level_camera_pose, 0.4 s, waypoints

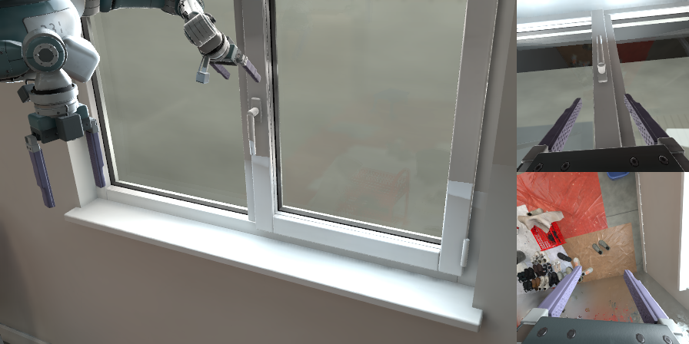R -322 403 814, 0 100 0, 71 0 70, 80. L -65 393 1412, 34 67 66, -89 0 46, 80. Camera 1829, -2 43 90, 100 5 0
R420601454500600500571500570080 L484598603534567566411500546080

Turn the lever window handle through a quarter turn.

R419627454 L484624603
